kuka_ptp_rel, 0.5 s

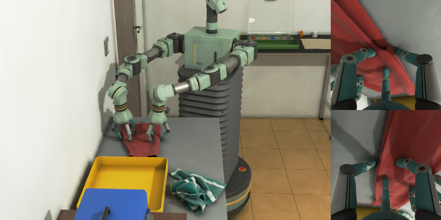R joints 86 21 -95 40 -111 99 60, 659 -232 820, -4 11 -99, -30 95 12, 56, tips 0 -36 147, 31 18 146, -31 18 146. L joints 86 -12 -96 35 -112 92 126, 617 -96 821, 4 -12 -99, -30 95 -13, 56, tips 0 36 147, 31 -18 147, -31 -18 147. Torso joints 295. Base. Camera 2282 703 1891, -82 -36 -45, -39 92 -2

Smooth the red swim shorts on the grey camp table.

R: PTP_REL {A1 -0.57, A2 -0.52, A3 0.06, A4 -1.06, A5 0.10, A6 -0.41, A7 -0.38}
R: GRIP(55.9)
L: PTP_REL {A1 -0.65, A2 -1.29, A3 -0.16, A4 -2.99, A5 0.18, A6 -0.17, A7 -1.62}
L: GRIP(56.3)
